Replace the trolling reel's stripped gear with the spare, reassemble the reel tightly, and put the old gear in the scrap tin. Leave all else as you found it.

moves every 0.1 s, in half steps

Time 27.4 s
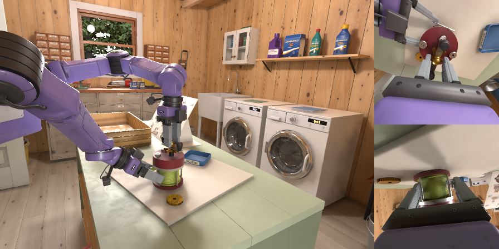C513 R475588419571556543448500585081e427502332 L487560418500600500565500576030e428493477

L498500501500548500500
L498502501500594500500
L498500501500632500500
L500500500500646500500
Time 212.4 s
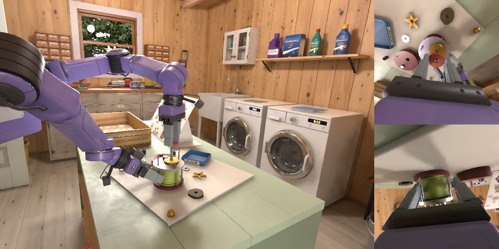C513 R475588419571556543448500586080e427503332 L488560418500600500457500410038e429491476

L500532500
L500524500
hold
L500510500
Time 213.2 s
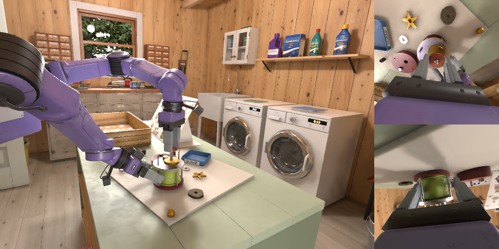C513 R475588419571556543448500586080e427503332 L487564418500600500457500410038e429493476

L500530500
L500544500
L500548500
L500540500
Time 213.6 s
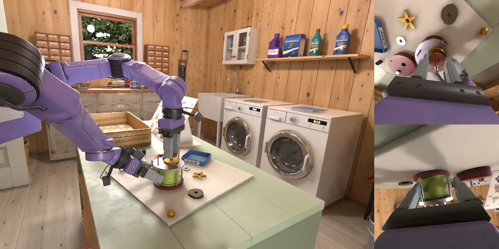C513 R475588419571556543448500586080e427503332 L487571418500600500457500410038e430496476

L500532500
hold
hold
hold
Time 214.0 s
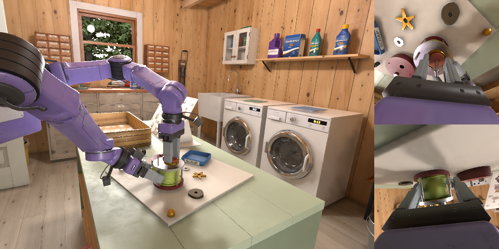C513 R475588419571556543448500586080e427503332 L487574418500600500457500410038e430497475

L500502500500500500511
hold
hold
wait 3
L502474499
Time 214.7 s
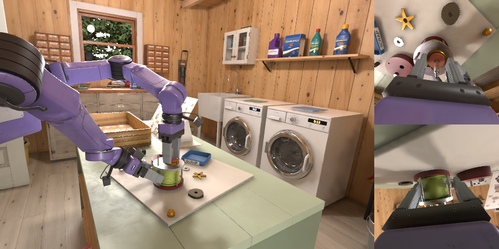C513 R475588419571556543448500586080e427503332 L487574418500600500457500410049e430498475

L502442499
L502402499
L502380505500498500500
L514396533500496500500
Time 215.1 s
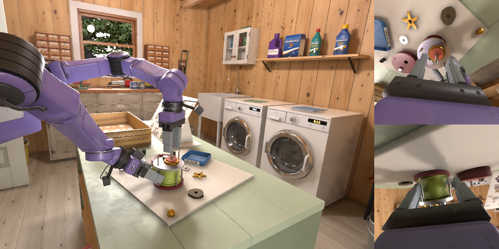C513 R475588419571556543448500586080e427503332 L488562418500600500457500410049e429492476

L528432564500494500493
L539496590499492503500
L545548603499492503500
L546586604500492500500
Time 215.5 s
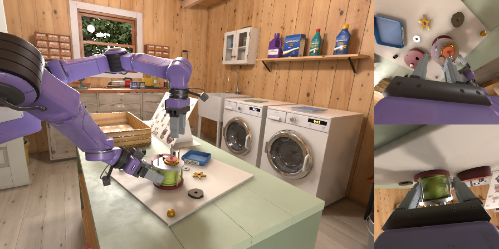C513 R475588419571556543448500586080e427503332 L493556430500600499460499408042e426491479

L545604603502492499500
L539618590502492499500
L532626573
L522626549
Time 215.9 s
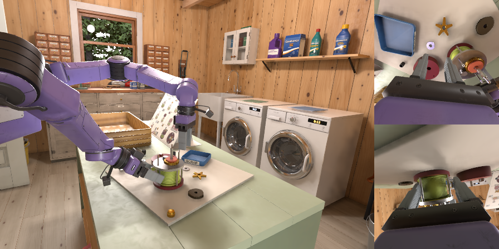C513 R475588419571556543448500586080e427503332 L499571443499600500464499407042e427499481

L513612529501498497500
L506578515
L502542505
hold
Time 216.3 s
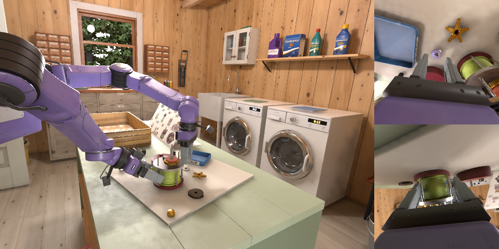C513 R475588419571556543448500586080e427503332 L501589449500600500465500406042e429506480

hold
hold
hold
L499520498
L499538498
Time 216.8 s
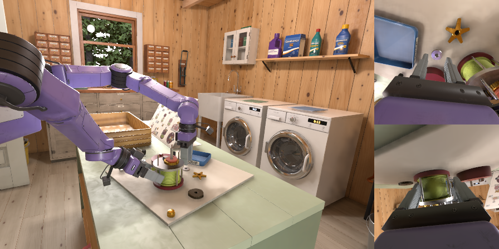C513 R475588419571556543448500586080e427503332 L501589449500600500465500406042e429506480

L499550498
L502544499
L500528500
hold
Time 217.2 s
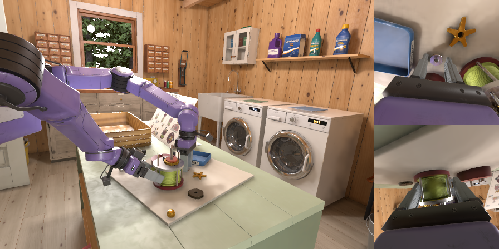C513 R475588419571556543448500586080e427503332 L501597448500600500465500406042e430510478

hold
hold
L500500500500500500460
L500500500500500500460
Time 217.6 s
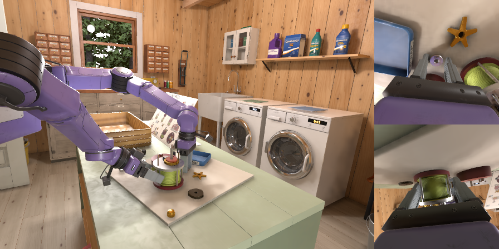C513 R475588419571556543448500586080e427503332 L501597449500600500465500406031e430510478

L500500500500500500469
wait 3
L500472500
L500440500
L499398498
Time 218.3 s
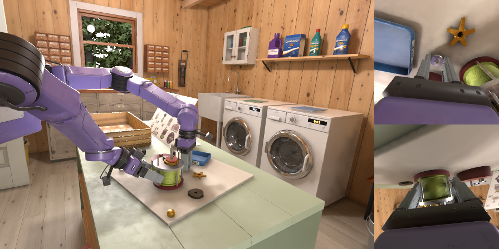C513 R475588419571556543448500586080e427503332 L501594449500600500465500406031e429508479

L497372493
L490358476
L480358454e487442506
L466376423
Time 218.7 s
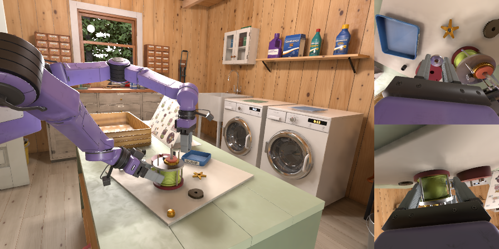C513 R475588419571556543448500586080e427503332 L500573446501600500465500406031e426499482

L454396400
L446416382
L443432376
L450464391
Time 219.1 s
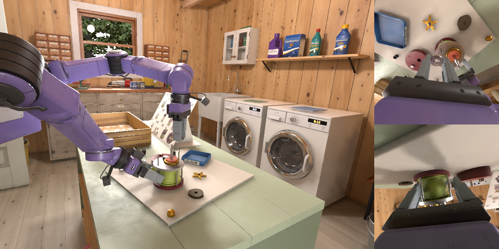C513 R475588419571556543448500586080e427503332 L494559431501600500465500406031e426492479

L460496415
L476510450
L487512475498500501500
L496504491
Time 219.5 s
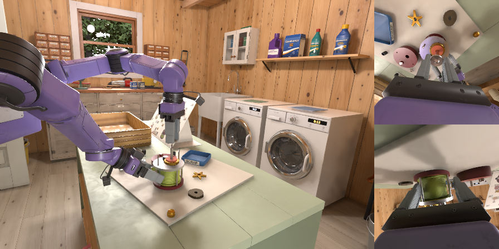C513 R475588419571556543448500586080e427503332 L488557418500600500465500406031e428491476

hold
hold
hold
L500506500
L500512500
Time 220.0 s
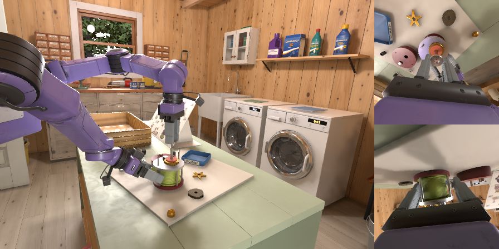C513 R475588419571556543448500586080e427503332 L488557418500600500465500406031e428491476

L501520502
L500526500
L500532500
L500532500
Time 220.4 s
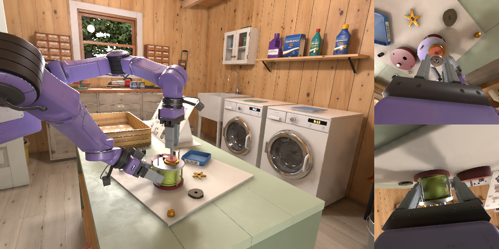C513 R475588419571556543448500586080e427503332 L488562418500600500465500406031e429492476

L500524500
hold
L500508500
hold
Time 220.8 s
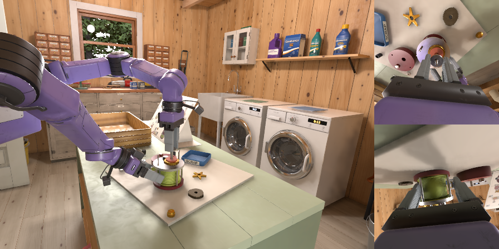C513 R475588419571556543448500586080e427503332 L487564418500600500465500406031e429494476

hold
hold
L502522499
L502540499
L502552499
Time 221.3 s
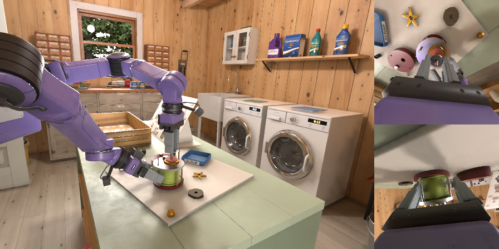C513 R475588419571556543448500586080e427503332 L487567418500600500465500406031e429495476

L502546499
L502530499
hold
hold
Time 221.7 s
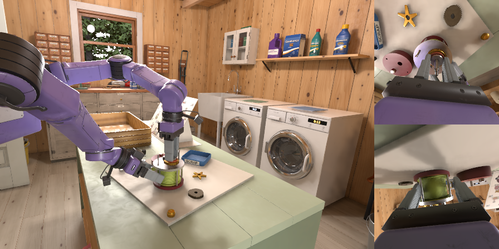C513 R475588419571556543448500586080e427503332 L487572418500600500465500406031e430497476

hold
hold
L500502500500500500511
hold
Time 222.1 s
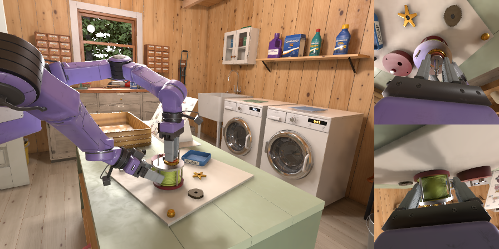C513 R475588419571556543448500586080e427503332 L488573418500600500465500406031e430497476

hold
hold
hold
hold
L500474500
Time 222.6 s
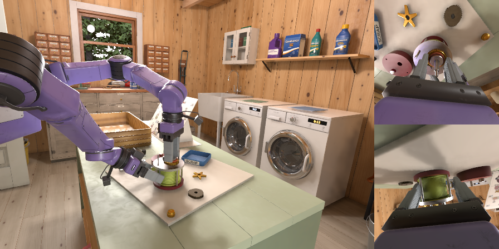C513 R475588419571556543448500586080e427503332 L488573418500600500465500406042e430497476

L500444500
L502404499
L500384504
L500402530
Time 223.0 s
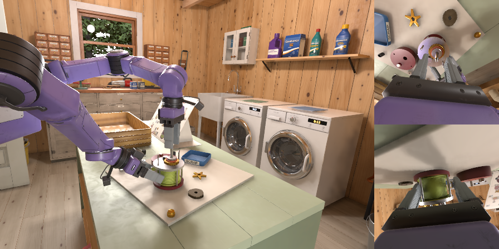C513 R475588419571556543448500586080e427503332 L488559418500600500465500406042e429492476

L500440564
L499496597
L500538616
L500564624
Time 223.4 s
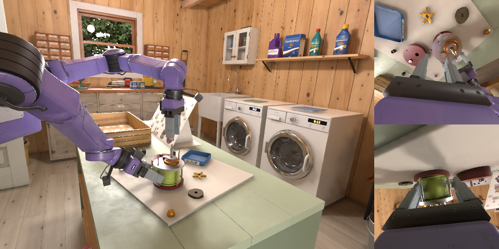C513 R475588419571556543448500586080e427503332 L488557433500600499465500406042e423490483

L499576627501500502485
L499578627
L500578629
L500578629
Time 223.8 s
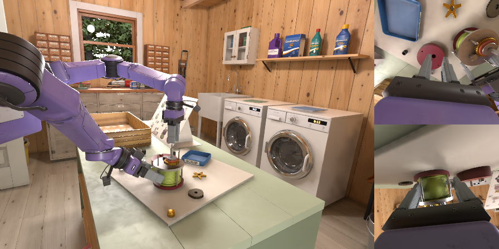C513 R475588419571556543448500586080e427503332 L488570453499600499465499406027e416496492

L500576629
L497578628
L498574625
L498568610
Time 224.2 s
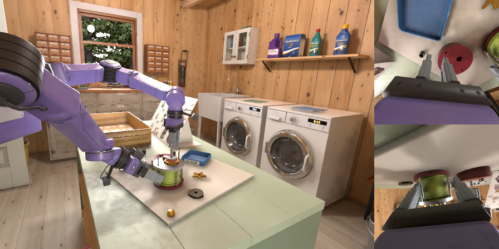C513 R475588419571556543448500586080e427503332 L487581471499600499465499406027e411502497

L500554590
L499534557
hold
hold
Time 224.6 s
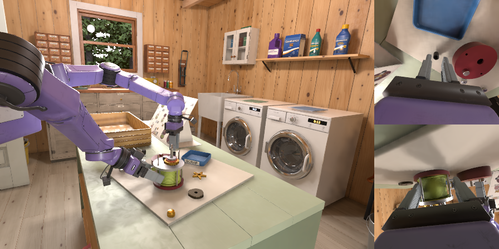C513 R475588419571556543448500586080e427503332 L487588483499600500465499406027e410505499

hold
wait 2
L500518500
L502536499
L500546500
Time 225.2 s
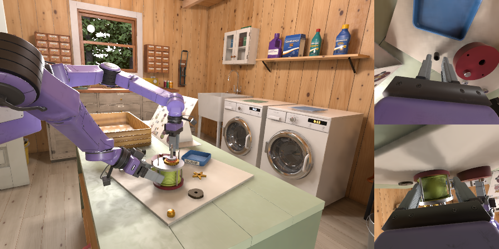C513 R475588419571556543448500586080e427503332 L487590483499600500465500406027e410505498

L502540499
L500526500
hold
hold
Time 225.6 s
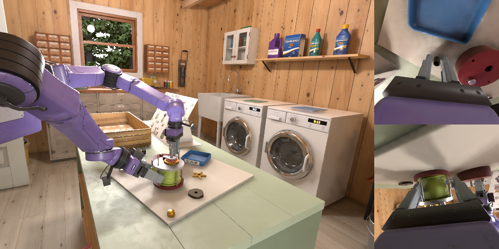C513 R475588419571556543448500586080e427503332 L487595483499600500465500406027e412507497

hold
hold
L500500500499500498473
hold
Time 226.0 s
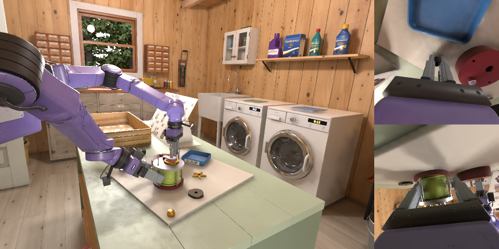C513 R475588419571556543448500586080e427503332 L487595483500600500465500406014e412507497

hold
hold
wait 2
L500476491
L498452477
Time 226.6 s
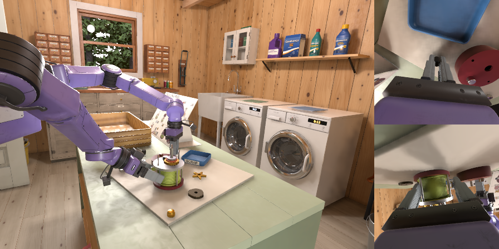C513 R475588419571556543448500586080e427503332 L487594483500600499465500406014e411507498

L500432445
L500426415e503480497
L501424393
L500424380
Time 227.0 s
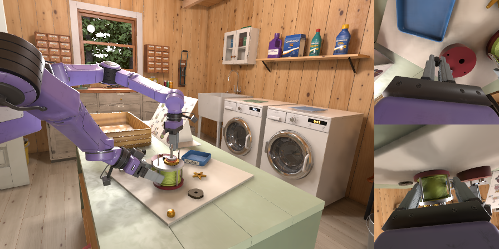C513 R475588419571556543448500586080e427503332 L487582470500600500465500406014e411503498

L500424376
L500424376
L500424376
L500426376
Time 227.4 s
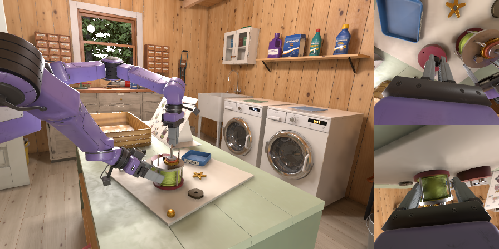C513 R475588419571556543448500586080e427503332 L488570450500600500465500406014e416498493

L500426376
L498426376
L498426376
L500430380
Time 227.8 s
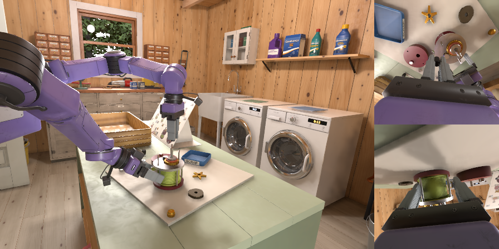C513 R475588419571556543448500586080e427503332 L488559433500600500465500406014e423492485

L500460400
L500490426
L499508457
L499508478500500500500
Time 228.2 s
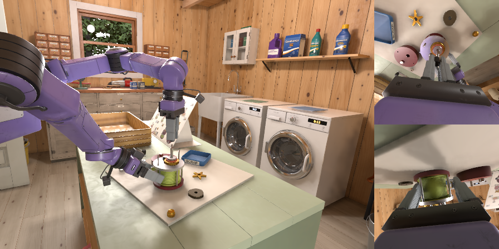C513 R475588419571556543448500586080e427503332 L488555419500600500465500406014e428490477

hold
hold
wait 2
L500506500
L500512500
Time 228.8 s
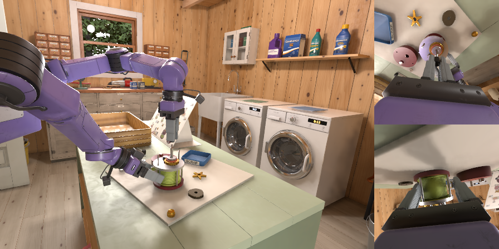C513 R475588419571556543448500586080e427503332 L488556418500600500465500406014e428490476

L500522500
L500528500
L500532500
L500532500
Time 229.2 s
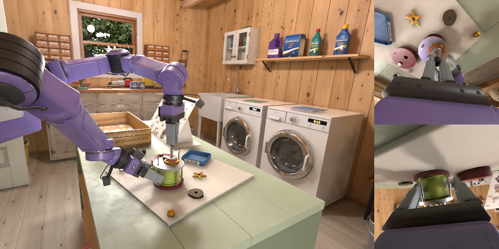C513 R475588419571556543448500586080e427503332 L488560418500600500465500406014e429491476

L500524500
hold
hold
hold
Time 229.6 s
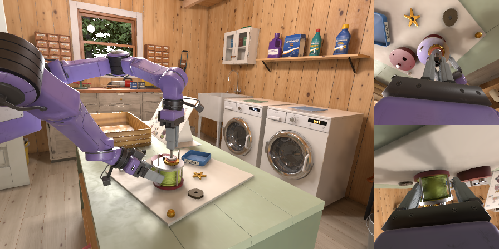C513 R475588419571556543448500586080e427503332 L488563418500600500465500406014e429493476

hold
L500518500
L500536500
L500544500
L500540500
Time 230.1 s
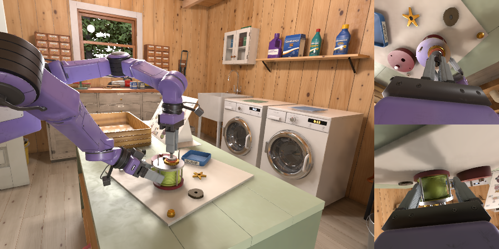C513 R475588419571556543448500586080e427503332 L488566418500600500465500406014e430494476

L502526499
L502516499
hold
hold
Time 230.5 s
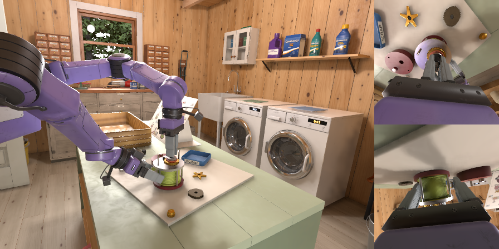C513 R475588419571556543448500586080e427503332 L488570418500600500465500406014e430496476

hold
L502502499500500500513
hold
hold
hold
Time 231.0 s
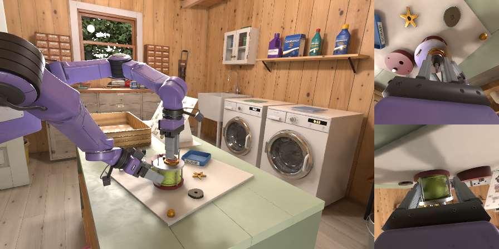C513 R475588419571556543448500586080e427503332 L488570418500600500465500406027e430496476

L498498501
hold
hold
L500500500
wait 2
L500474500
L500446500
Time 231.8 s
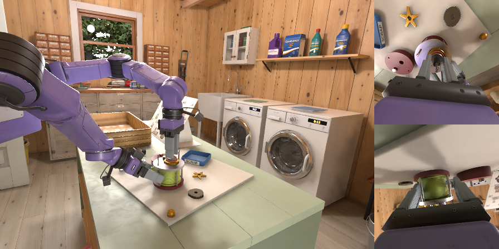C513 R475588419571556543448500586080e427503332 L488569418500600500465500406027e430496476

L500406500
L497388503500498500500
L492402527500484500500
L483440556500466500500
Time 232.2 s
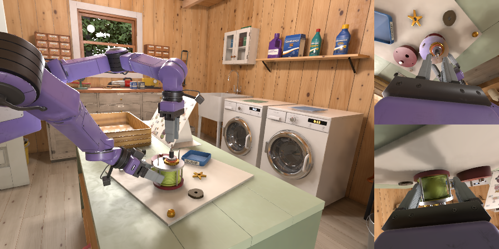C513 R475588419571556543448500586080e427503332 L487554419501600500467500406027e427489477

L475494587501448502500
L470540605501438502503
L467568615501432502500
L466580616500430500500
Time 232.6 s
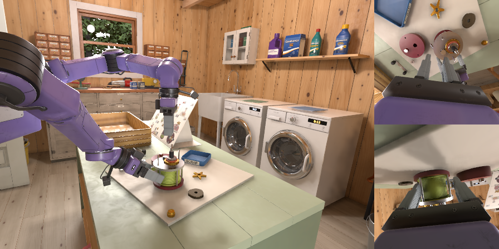C513 R475588419571556543448500586080e427503332 L483556434500600500497500400030e419491488

L465584618500430500500
L464584616500430500500
L465582614501432502500
L466582607501436502500
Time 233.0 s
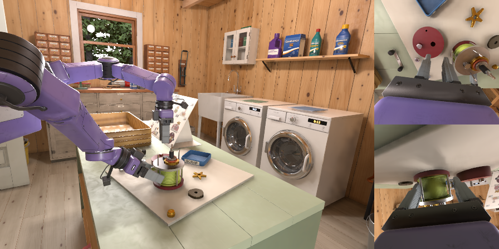C513 R475588419571556543448500586080e427503332 L477570453500600499536499407030e409499499

L474580586501450502500
L482574558500466500500
L490552531
L497528512
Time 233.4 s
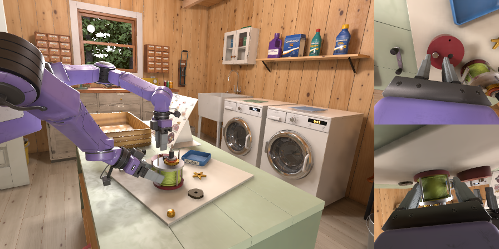C513 R475588419571556543448500586080e427503332 L474582464500600499556500417030e403504503

hold
L500502500
hold
hold
L500514500
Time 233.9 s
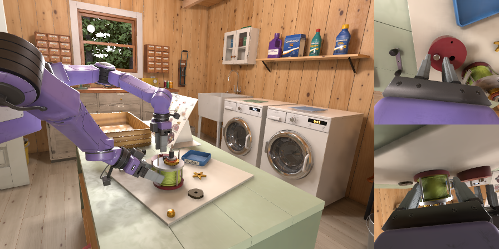C513 R475588419571556543448500586080e427503332 L474583464500600500557500418030e403504503

L499530498
L499538498e507514497
L499536498
L500522500
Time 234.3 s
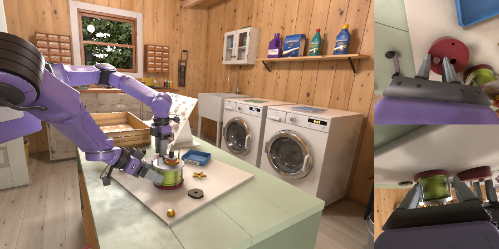C513 R475588419571556543448500586080e427503332 L474588464500600500557500418030e404506502

hold
hold
hold
L500500500502500499470
